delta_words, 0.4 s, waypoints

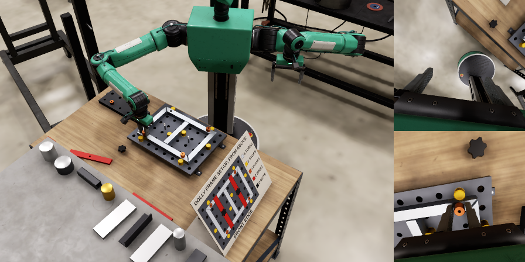R -294 1331 1225, 0 100 -1, -80 0 60, 26. L 372 1080 1301, 0 100 0, -99 0 16, 110. Base. Camera 1411, -2 74 68, 100 3 0

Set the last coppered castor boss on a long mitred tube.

R up 5 away 1 tipaway 0 open 7 L right 0 B500500500
